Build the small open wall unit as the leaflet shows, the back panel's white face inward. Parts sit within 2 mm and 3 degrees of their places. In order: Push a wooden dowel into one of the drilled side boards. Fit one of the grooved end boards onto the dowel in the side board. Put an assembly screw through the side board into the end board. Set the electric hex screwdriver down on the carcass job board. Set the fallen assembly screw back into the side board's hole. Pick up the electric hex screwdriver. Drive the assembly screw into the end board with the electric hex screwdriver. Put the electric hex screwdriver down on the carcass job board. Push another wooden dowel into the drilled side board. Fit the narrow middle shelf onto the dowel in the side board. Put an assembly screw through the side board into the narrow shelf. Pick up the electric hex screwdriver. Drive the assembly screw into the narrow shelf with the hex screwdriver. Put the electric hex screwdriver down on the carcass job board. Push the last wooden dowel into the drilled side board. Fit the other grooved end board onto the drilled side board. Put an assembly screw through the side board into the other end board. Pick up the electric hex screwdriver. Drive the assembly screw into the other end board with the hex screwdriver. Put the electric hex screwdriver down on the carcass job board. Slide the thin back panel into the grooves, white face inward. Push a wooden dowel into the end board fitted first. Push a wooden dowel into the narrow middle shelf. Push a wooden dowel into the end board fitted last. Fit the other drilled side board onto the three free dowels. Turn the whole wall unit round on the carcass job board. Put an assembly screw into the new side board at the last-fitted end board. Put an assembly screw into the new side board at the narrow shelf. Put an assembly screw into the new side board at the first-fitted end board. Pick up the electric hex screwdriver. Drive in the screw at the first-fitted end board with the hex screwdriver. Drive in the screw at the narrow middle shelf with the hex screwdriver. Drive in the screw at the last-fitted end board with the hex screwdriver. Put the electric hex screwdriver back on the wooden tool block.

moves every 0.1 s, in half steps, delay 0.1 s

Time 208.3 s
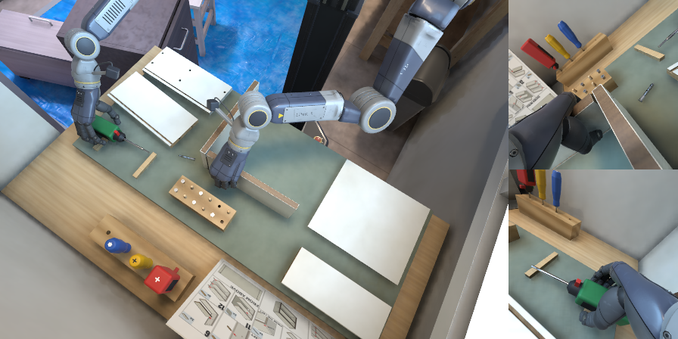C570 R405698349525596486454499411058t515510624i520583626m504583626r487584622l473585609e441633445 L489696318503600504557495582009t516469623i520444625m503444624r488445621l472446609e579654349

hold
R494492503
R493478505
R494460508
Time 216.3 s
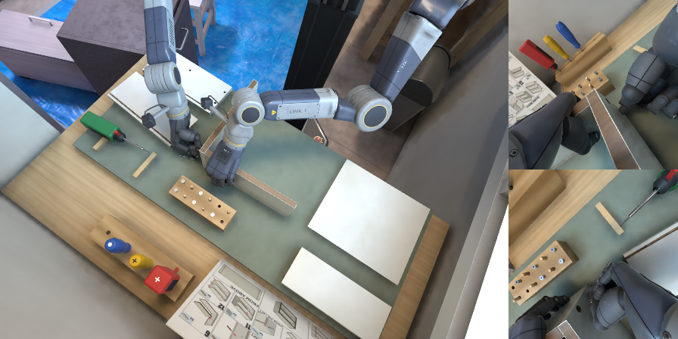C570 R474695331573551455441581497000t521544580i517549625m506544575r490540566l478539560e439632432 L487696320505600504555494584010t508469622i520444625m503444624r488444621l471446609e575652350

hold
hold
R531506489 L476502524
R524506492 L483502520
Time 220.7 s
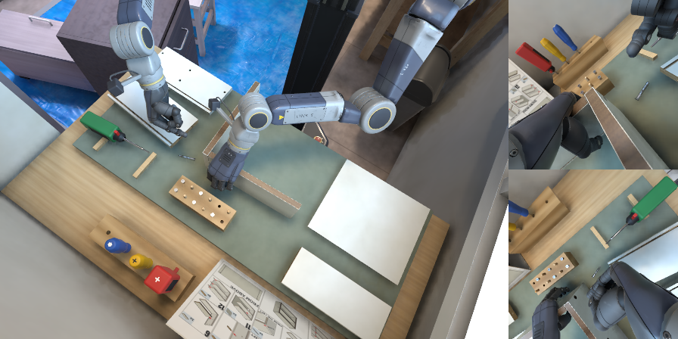C570 R464672337575549455443582496000t521544580i517548624m506544575r490540566l478539560e434621441 L489696318504600504561494579034t513479624i522430625m503431625r488431621l472432609e579654349

Lt502498500m501499500r499499500
Lt501499500m500499500
hold
hold
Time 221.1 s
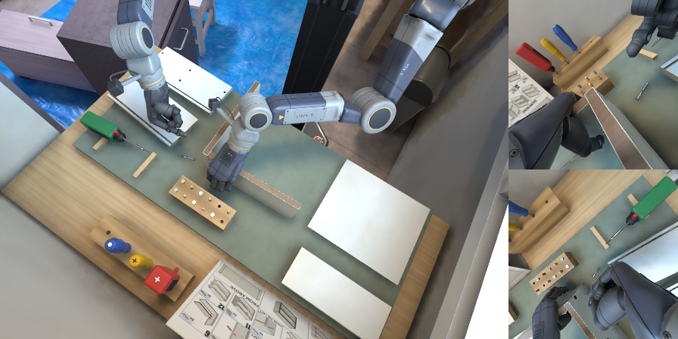C570 R464672337575549455443582496000t521544580i517548624m506544575r490540566l478539560e434621441 L489697318504600504561494579034t515478624i521429625m504429625r487429622l473426609e579654349

hold
Rt499501501i500499500
Rt499500511i499510503 Lt500499501
Rt497488533i497530504
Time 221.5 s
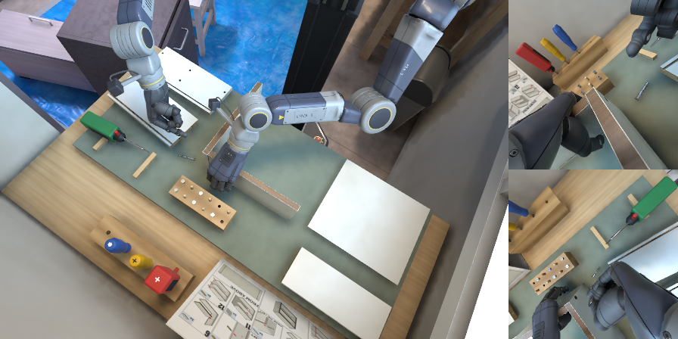C570 R464672337575549455443582496000t521544581i517548625m506544575r490540566l478539560e434621441 L489697318504600504562494579034t515478624i521429625m504429625r487429622l473426609e579654349

Rt496461542i498547501
Rt495450529i499545496l501500500
Rt497458509
Rt499478499 Lt501499499
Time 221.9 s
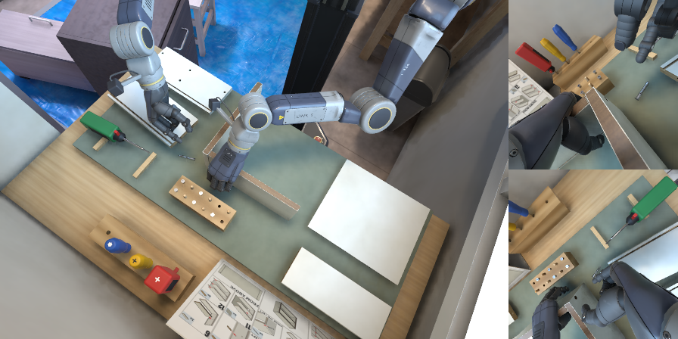C570 R464672337575549455443582496054t516502625i515599626m506544575r490540566l478539560e434621441 L489697318504600504562494579033t515477625i521429625m504429625r487429622l473426609e579654349

Rt500491498
hold
hold
Rt499505501i500495501 L499492502t500501500
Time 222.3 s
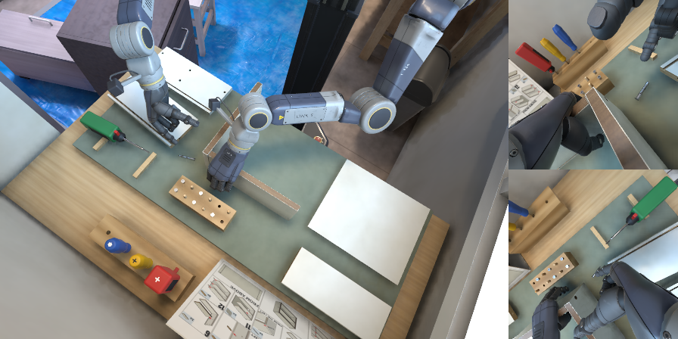C570 R464672337575549455443582496072t515488623i515605624m506544575r490540566l478538560e434621441 L489697318504600504562494579032t516476624i521429625m504429625r487429622l473426609e579654349

Rt499513501i500484500 L501476503
Rt500515499i500483496 L499454502
Rt500512495i500485489 L496436503e501484480
Rt500511489i501488484 L498426504e497478476
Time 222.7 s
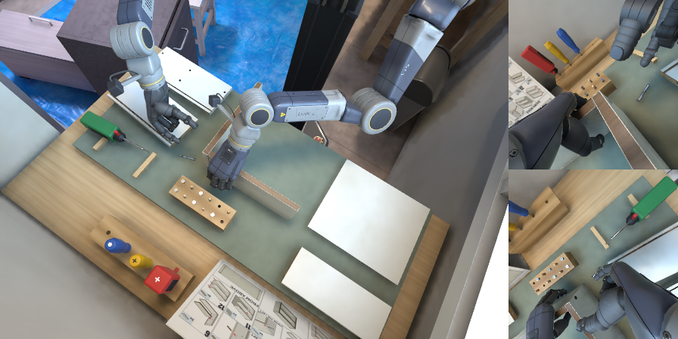C570 R464672337575549455443582496051t515501624i515589623m506544575r490540566l478538560e434621441 L489691318504600504561494579033t515477624i521429625m504429625r487429622l473426609e579654348

R496504503499498502500t501511484i501489488 L499424502e496480478
R497504501496490507500t502512487i502490494 L502432501e497484480
R497504501496484512500t501512493i501491499 L508444497e505488482
R496506500494478515500t501510498i501495500 L525460484
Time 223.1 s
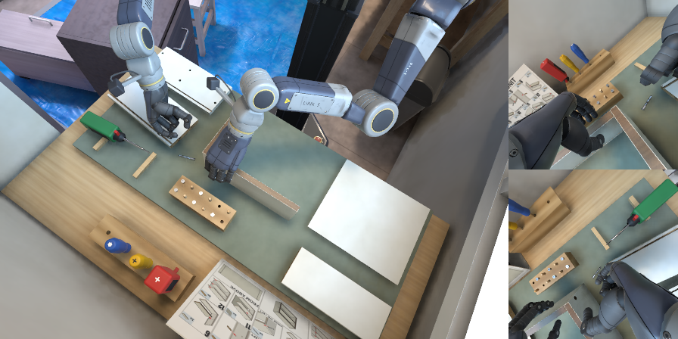C570 R463673337575551458440580491026t516518607i517572607m506544575r490540566l478538560e434620440 L490673318503600504561495579033t515477624i521429625m504429625r487429622l473426609e576648343

R496506498492472519500t501509500i501495500 L543474470
R496506498492470520500t500501500i500499500 L563482458
R496506500492470520500t500500499i501494498m500500498r500501498l501501498 L575482451
R496506500492470519500t500501500i500498500m500499500r500501500l500501500e492486476 L575484451
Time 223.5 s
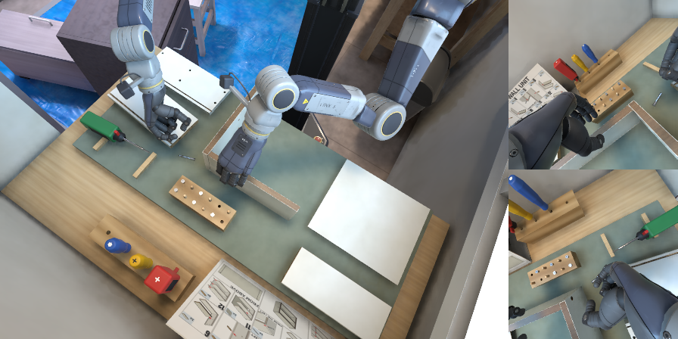C570 R463674336574560471433570474015t517526607i517567607m506544574r490540566l478539560e434619438 L501667310503600504561495579033t515477624i521429625m504429625r487429622l473426609e585650341

R496506498492470520500t501503500r500500501 L568486457
R496506498490470519500t500503499i500497500m500500501r500500501 L551490468
R496506500491470518500t501509496i502491496m500500497r500500498l501500498 L531492480
R496506500492470520500t500502499i500498499m500501500r500500499l501500500 L514496491
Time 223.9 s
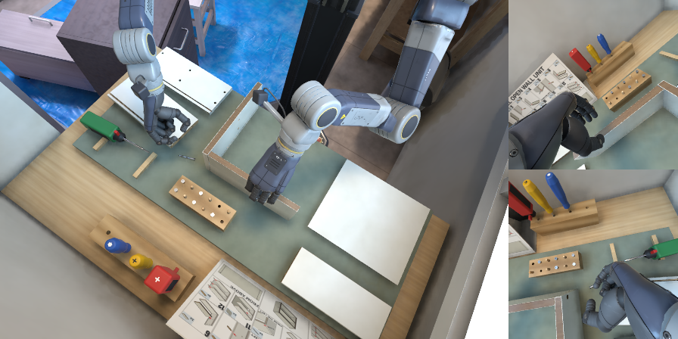C570 R462675336570570484433557453010t517529606i518563607m506543574r490540566l478539559e433617437 L515664301503600504562495579033t515477624i521429625m504429625r487429622l473426609e592651341

R496506500492470520500t500498502i499504502r500500501
R497506501492470520500e494486477
R496506498492470520500t500498501 L498502504
R498506499492470520500
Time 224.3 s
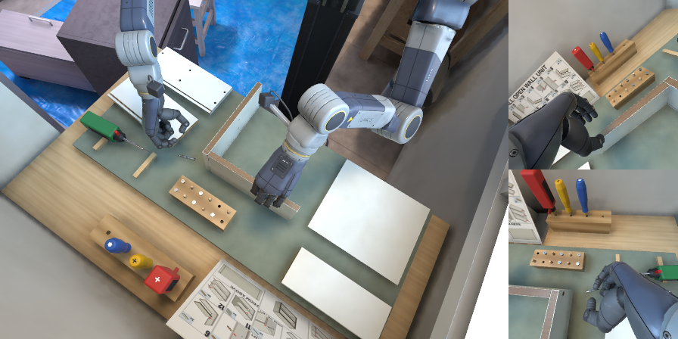C570 R461677336562578493437545437010t518529606i518564608m506544574r490540566l479539559e432616436 L516663300503600504561494579033t515477624i521429625m504429625r487429622l473426609e592651341

R497506501492472520500
R497506501492470519500
R497508501492470519500
R497508501492470520500e495488479
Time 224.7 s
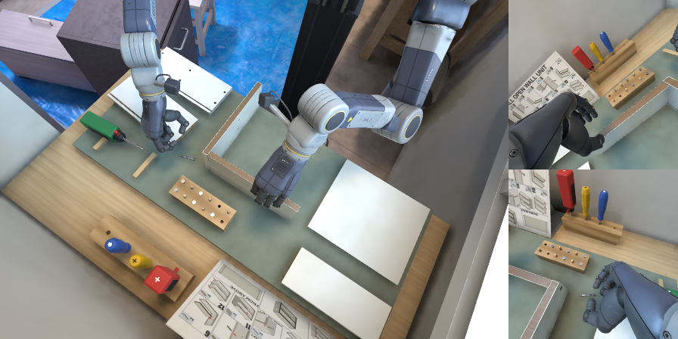C570 R461678335548588502450530419011t518529606i518565608m506544574r490541566l479539560e432615434 L516664301504600504561494579033t515477624i521429625m504429625r487429622l473426609e592651341

R500506500490470519500e495486479
R499506502490470519500
R499506502492470520500
R497506501492470519500
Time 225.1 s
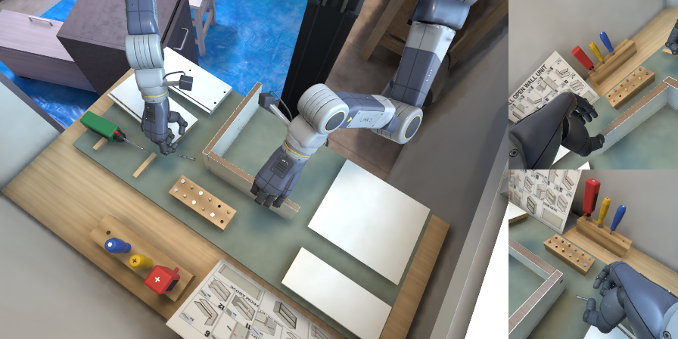C570 R460680335533594505467517407011t518529606i518565608m506544574r490541566l479539560e431613434 L516664300504600504561494579033t515477624i521429625m504429625r487429622l473426609e592651341

R497508501492470519500
R498508504492470520500
R499508502492470520500
R498508504492470520500e497490480
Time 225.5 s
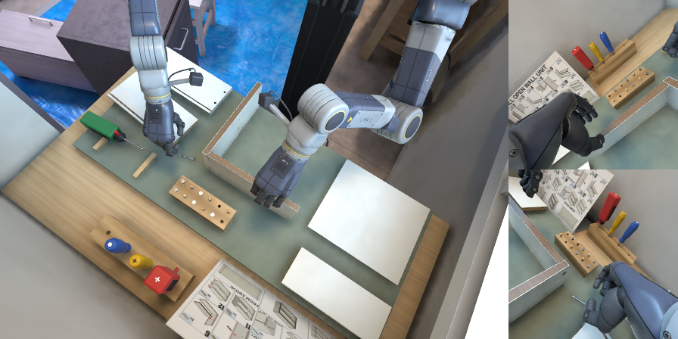C570 R459681334516599505487507401011t518529606i518565608m506544574r490541566l479539560e431612433 L516664300504600504561494579033t515477624i521429625m504429625r487429622l473426609e592651341

R499510502491472518500e497488480
R500524500492476516500e500502479
R502542501495480513500e503520477
R505562498496488507500e509538475
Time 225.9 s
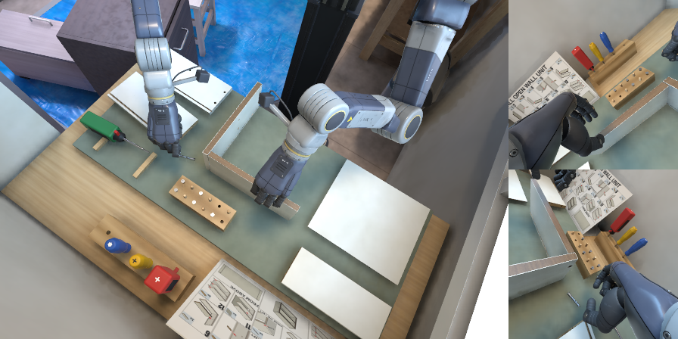C570 R459685334502600501507501400011t518529606i518565608m506544574r490541566l479539560e431612432 L516664301504600504561494579033t515477624i521429625m504429625r487429622l473426609e592651341

R505574496498494504500e513546471
R505566498e512540473
R504546500
R499522502
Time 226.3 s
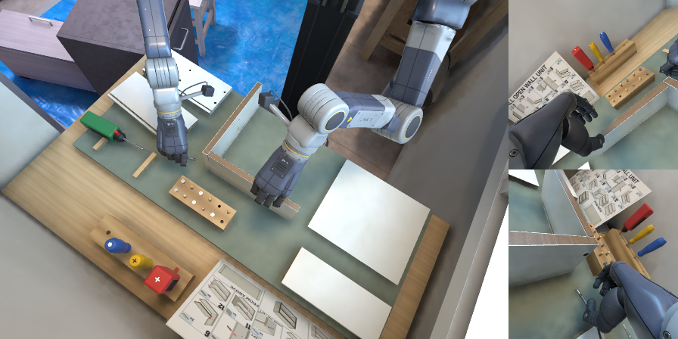C570 R461698333499600500512500401011t518529606i517565608m506544574r490541566l479539560e433619430 L516664300504600504561494579033t515477624i521429625m504429625r487429622l473426609e592651341

hold
R498502504
hold
hold
hold
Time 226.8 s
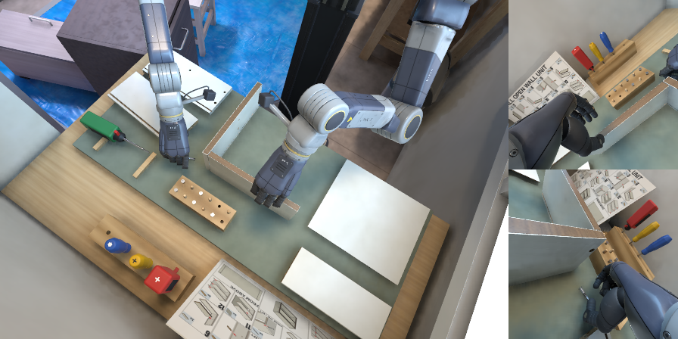C570 R461701333499600500512500401011t518529606i517565608m506544574r490541566l479539560e434621429 L516664301504600504561494579033t515477624i521429625m504429625r487429622l473426609e592651341

R497512501
R497524501498498499500
R496530503
R498528504
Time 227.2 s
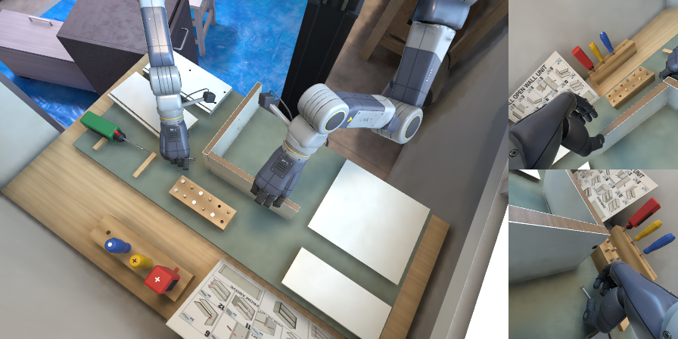C570 R461705333500600500512500401011t518529606i517565608m506544574r490541566l479539560e434623429 L516664300504600504561494579033t515477624i521429625m504429625r487429622l473426609e592651341

R498520504
R496512503
R496506503
hold
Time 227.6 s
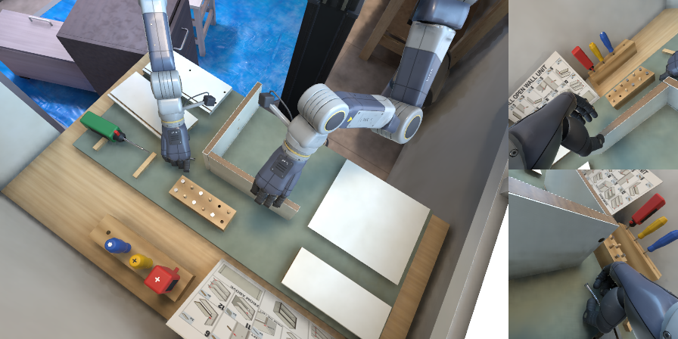C570 R461707333500600500512500401011t518529606i518565608m506544574r490541566l479539560e435624428 L516664301504600504561494579033t515477624i521429625m504429625r487429622l473426609e592651341

hold
Rt500505500i501495500
hold
Ri500495500
Ri500495500
Rt500501500i500495500
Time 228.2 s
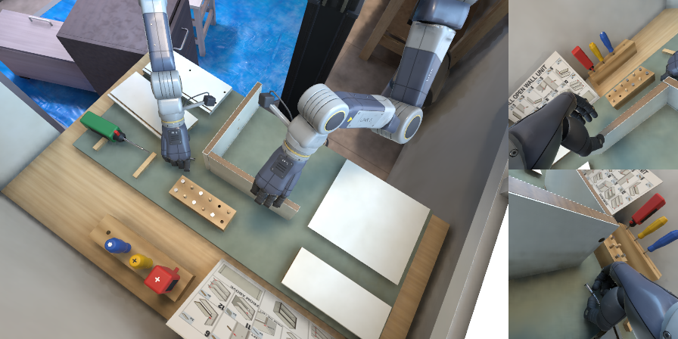C570 R461707333500600500512500401004t518534606i518560608m506544574r490541566l479539560e435624428 L516664300504600504561494579033t515477624i521429625m504429625r487429622l473426609e592651341

Rt500502500i501495500
Rt500503500i501495500
Rt500503500i501495500
Rt500499499i500499499
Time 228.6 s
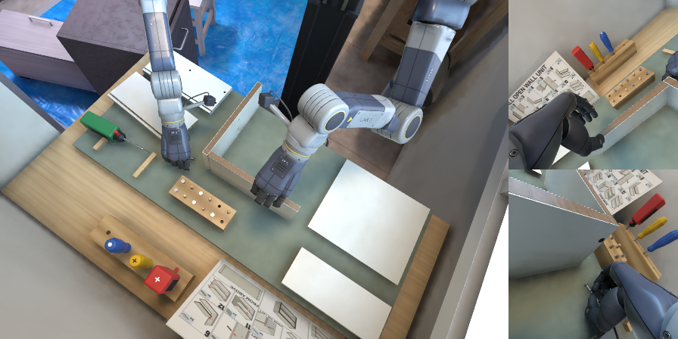C570 R461707333500600500512500401000t518535606i519556608m506544574r490541566l479539560e435624428 L516664300504600504561494579033t515477624i521429625m504429625r487429622l473426609e592651341

Rt500501498i500498498m500500498r500500498l500500499
Rt500502498i500497498m500500497r500500497l500500497
Rt500504499m500500497r500500497
R497502501t501503499m500500497r500500497l501500497
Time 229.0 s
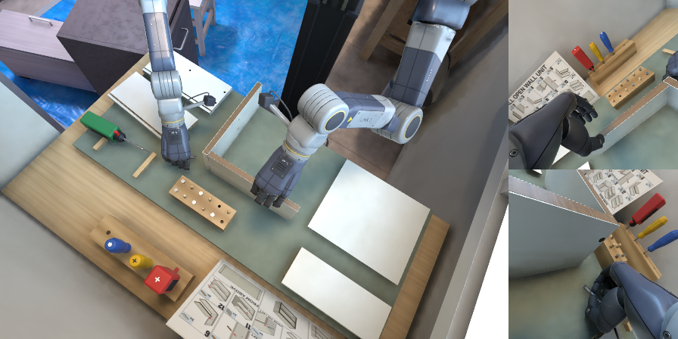C570 R461707333500600500512500401000t517536605i519554607m506544572r490540564l479539558e435624428 L516664300504600504561494579033t515477624i521429625m504429625r487429622l473426609e592651341

Rt501503499m500500497r500500497
Ri501497499m500500497r500500497l501501498
R499500502m500500497r500500497l500500498
R499496502t500503499m500500497l500500498
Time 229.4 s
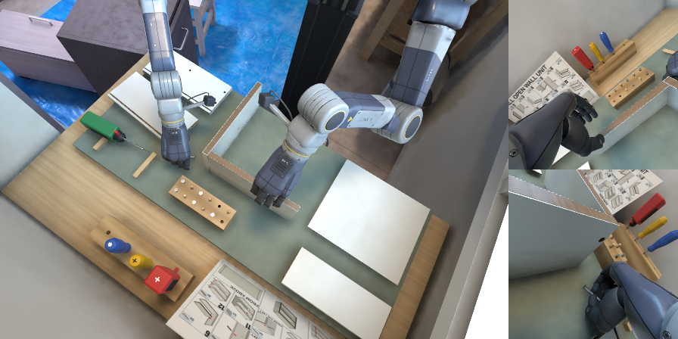C570 R461707333500600500512500401000t518536606i519553607m506544568r490540560l479540555e435624428 L516664301504600504561494579033t515477624i521429625m504429625r487429622l473426609e592651341

R496492503500498500500
R496490503500494500500t501504499m500500498r500501499l500501499
R499492502500486500500
R499496502501476498500
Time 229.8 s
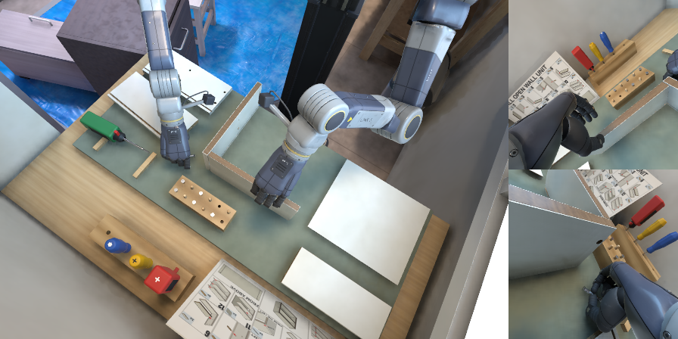C570 R461705333500600500516500401000t517537606i520553608m506544565r490541559l479540553e434621427 L516664301504600504561494579033t515477624i521429625m504429625r487429622l473426609e592651341

R496500500501468498500i500496498r500501499l500501499
R495500497500464500500
R496502500500462500500
R497502501498462499500
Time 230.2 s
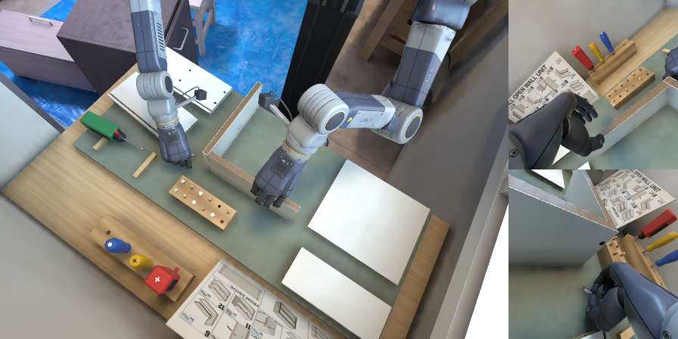C570 R461705332500600501539501408000t518537606i519553608m506544565r490542558l478541552e434621425 L516664300504600504561494579033t515477624i521429625m504429625r487429622l473426609e592651341

R497500501498462499500
R497502501500462500500e508510468
R497502501500462500500
R497502501500462500500
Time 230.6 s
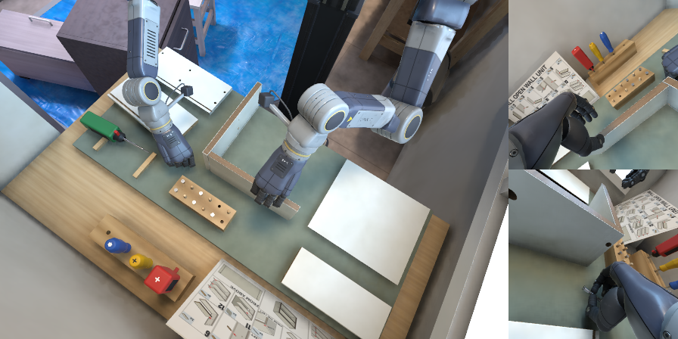C570 R460705332500600500561500421000t518537606i519553608m506544565r490542558l478542552e436625423 L516663301503600504561494579033t515477624i521429625m504429625r487429622l473426609e592651341

R498502499500462500500
R498502499500462500500
R497502501499464502500
R497502501500464500500e506492449
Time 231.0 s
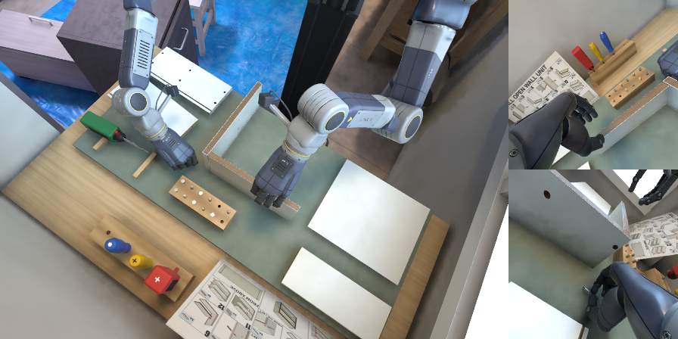C570 R460705331500600500584500445000t518537606i519553608m506544565r490542558l478542552e438627415 L516664300504600504561494579033t515477624i521429625m504429625r487429622l473426609e592651341

R497502501500464500500
R498502499500464500500
R500504500500470500500
R499510502500480500500
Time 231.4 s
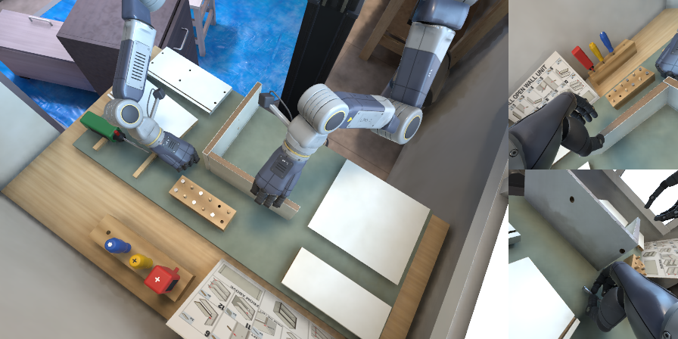C570 R460705331500600500595500470000t518537606i519553608m506544565r490542558l478542552e440627406 L516664300504600504561494579033t515477624i521429625m504429625r487429622l473426609e592651341

R498514504500490500500
R498512504
R498508504
hold
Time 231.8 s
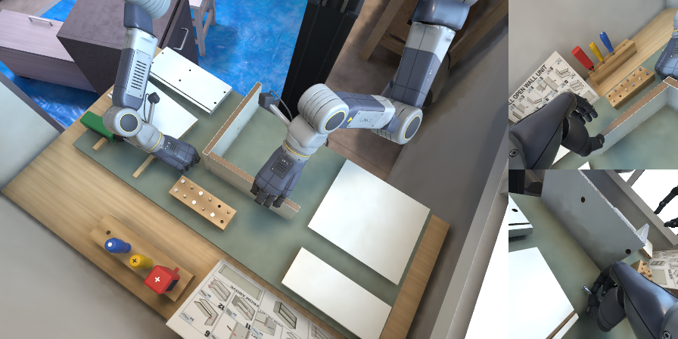C570 R460707331500600500597500477000t518537606i519553608m506544565r490542558l478542552e441628404 L516664300504600504561494579033t515477624i521429625m504429625r487429622l473426609e592651341

hold
R499502502
hold
hold
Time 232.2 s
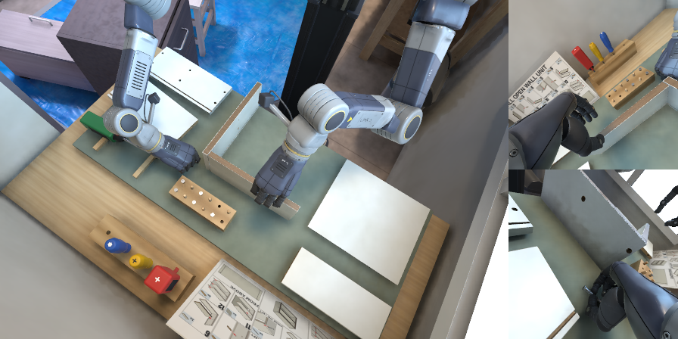C570 R460707331500600500597500476000t518537606i519553608m506544565r490542558l478542552e441628404 L516664301504600504561494579033t515477624i521429625m504429625r487429622l473426609e592651341

Rt500502499i500498499
Rt500501500i500499500
Rt500499500i500501500
Rt500497500i500503500
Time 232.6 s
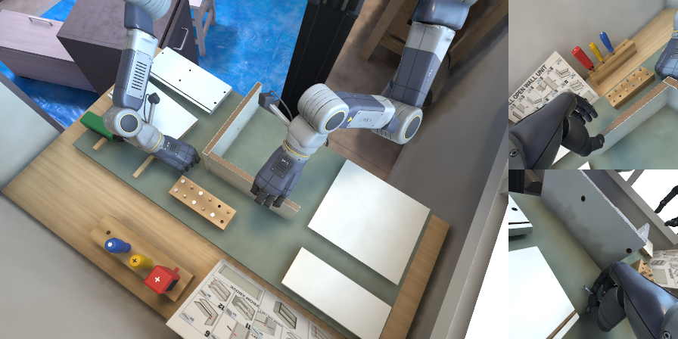C570 R460707331500600500597500476000t518536606i519553608m506544565r490542558l478542552e441628404 L516664301504600504561494579033t515477624i521429625m504429625r487429622l473426609e592651341

Rt500496501i499504500
Rt500495500i499507500m500500501r500500501l500500501
Rt500494500i499509500m500499505r500500503l500500503
Rt500497500i499509500m500499505r500499504l501498505
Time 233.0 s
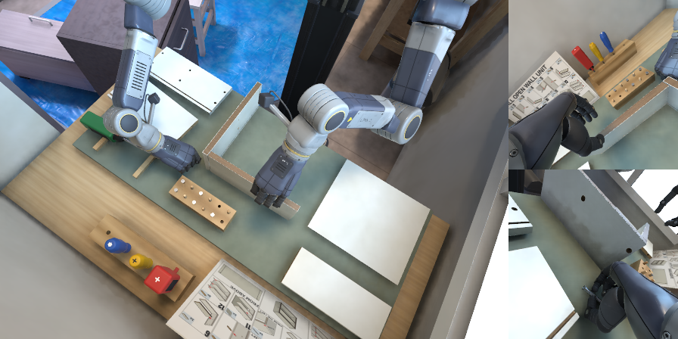C570 R460707330500600500597500476004t517532607i518558608m506544565r490542558l478542552e441628404 L516664300504600504561494579033t515477624i521429625m504429625r487429622l473426609e592651341

Ri499504500m500500506l500499503
Ri500501500m500500505r500500502
Rr500500502l500500502
hold
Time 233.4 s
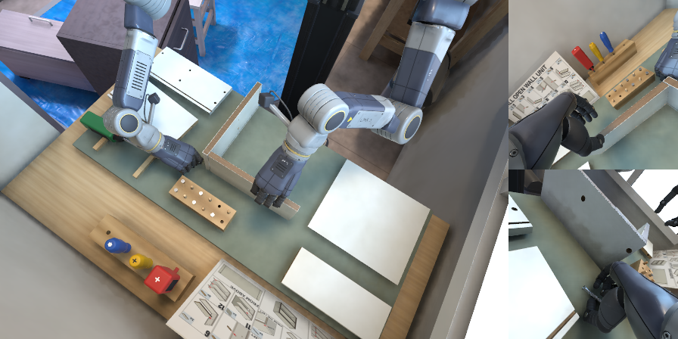C570 R460707331500600500597500476010t517529607i518565608m506543573r490541562l478540556e441628404 L516664300504600504561494579033t515477624i521429625m504429625r487429622l473426609e592651341

Rr500500502
Rr500500502l500500501
hold
Rr500499502
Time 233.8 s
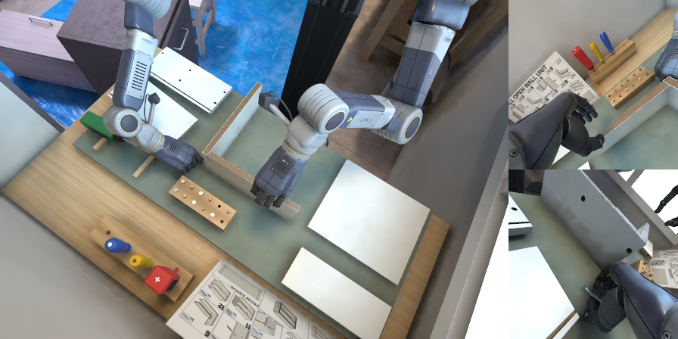C570 R460707330500600500597500476010t517529607i518565608m506543574r490541565l478540558e441628404 L516664300504600504561494579033t515477624i521429625m504429625r487429622l473426609e592651341

Rl501499501
hold
R501502503
hold
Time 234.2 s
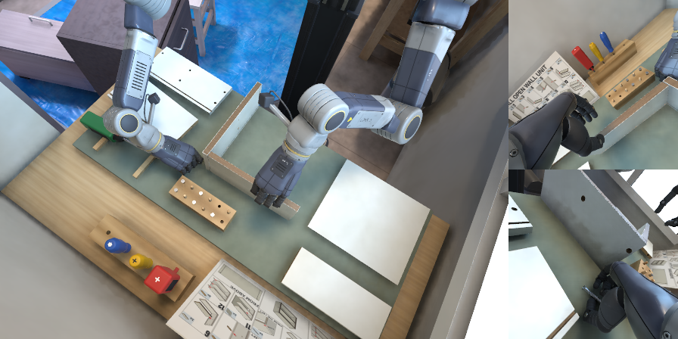C570 R460707330500600500597500476010t517529607i518565608m506543574r490540566l479539559e441628404 L516664300504600504561494579033t515477624i521429625m504429625r487429622l473426609e592651341

hold
hold
hold
R498494504
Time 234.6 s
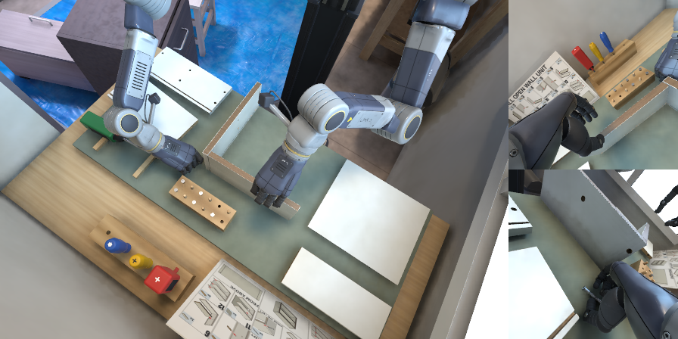C570 R460707331500600500597500476010t517529607i518565608m506543574r491540566l479539559e441628404 L516664300504600504561494579033t515477624i521429625m504429625r487429622l473426609e592651341

R498486504
R498478504500504500500e494482495
R499474502500508500500
R498480504499518497500
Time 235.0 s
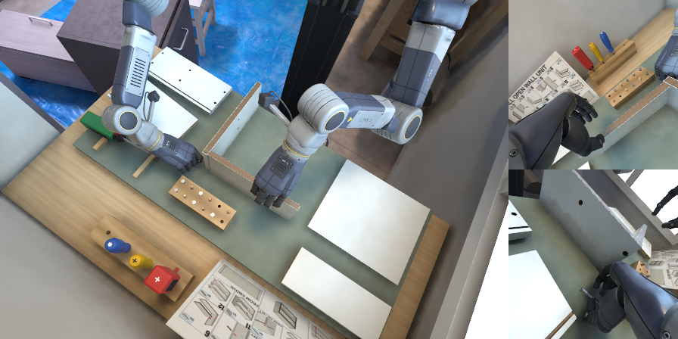C570 R460703331500600500597500474010t517529607i518565608m506543574r491540566l479539559e440625406 L516663300503600504561494579033t515477624i521429625m504429625r487429622l473426609e592651341

R499486506497526496500
R499492506498532495500
R499496506498536495500e492500532
R499498506498538495500
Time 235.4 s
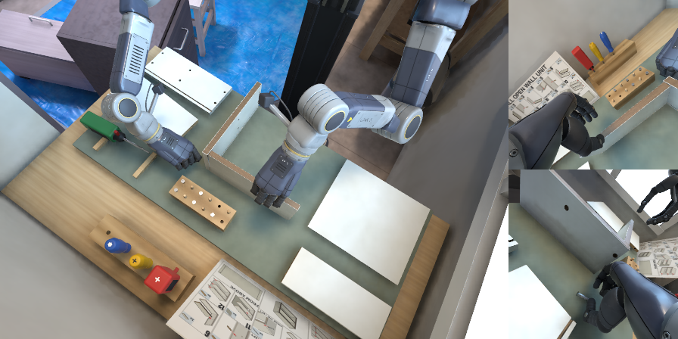C570 R461700331503600499589497455010t517529607i518565608m506543574r491540566l479539559e437625415 L516664301504600504561494579033t515477624i521429625m504429625r487429622l473426609e592651341

R499498506498538495500
R499498506498538495500
R498498508498538495500e495496527
R498498508498538495500
